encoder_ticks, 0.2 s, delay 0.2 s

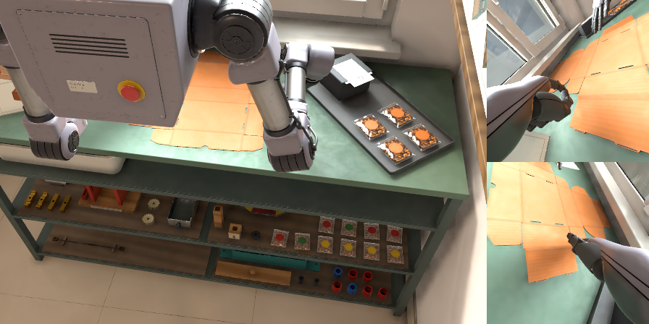R joints -3 17 104 33 -85 -44, 394 -325 843, -17 -20 -97, 64 73 -26, 28, tips 55 104 75, 30 140 101, 5 153 102, -20 144 98, -44 120 88. L joints -6 1 103 37 -65 -52, 430 169 823, 12 -13 -99, -68 71 -17, 0, tips 32 -78 95, 26 -110 121, 5 -40 64, -11 -37 59, -27 -37 55. Torso joints 552. Base. Camera -691 -343 1866, 64 11 -76, 15 -99 -2
2018,2246,3234,2422,1083,1551,28,55,104,75,30,140,101,5,153,102,-20,144,98,-44,120,88,1977,2057,3216,2463,1310,1451,0,32,-78,95,26,-110,121,5,-40,64,-11,-37,59,-27,-37,55,552,0,0,2048

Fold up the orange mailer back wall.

2017,2243,3220,2420,1094,1544,28,55,103,74,30,142,98,5,153,102,-20,144,98,-44,122,85,1979,2055,3202,2465,1321,1442,0,32,-78,95,26,-110,121,5,-40,64,-11,-37,59,-27,-37,54,552,0,0,2048
